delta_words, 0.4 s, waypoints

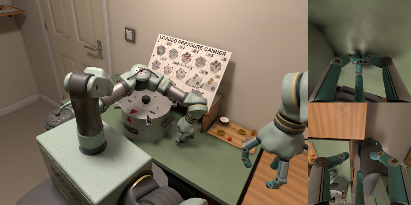R 301 444 349, 0 100 0, -90 0 -44, 59, tips 0 -38 146, 32 19 146, -32 19 146. L 161 753 768, -20 97 14, 98 21 -7, 12, tips 0 15 145, 9 -4 145, -13 -10 146. Base. Camera 771, 2 57 82, 100 -4 0

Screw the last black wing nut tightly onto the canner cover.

R away 1 cw 1 open 1t500500500i500500500m500500500 L up 19 cw 2 open 8t500505499i504498500m496498500 B500500500
